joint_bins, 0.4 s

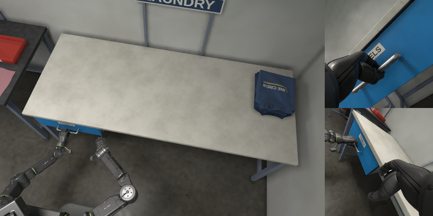R joints 92 52 -96 104 74 -45 24, 571 -149 853, 7 5 -100, 82 57 9, 60, tips 12 3 104, 18 76 105, 4 76 105, -11 76 102, -23 77 91. L joints 35 21 -55 58 -82 -36 129, 696 176 668, 82 0 -57, -57 0 -82, 0, tips 14 -35 103, 18 -41 105, 3 -35 102, -10 -37 101, -23 -46 91. Torso joints 585. Base. Camera 125 -620 2467, 45 6 -89, 18 -98 2

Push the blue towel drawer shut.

128 128 128 128 128 128 128 190 128 128 128 128 128 128 128 128 128 128 128 128 128 128 128 131 126 127 122 125 129 133 2 128 128 128 128 128 128 128 128 128 128 128 128 128 128 128 128 128 128 128
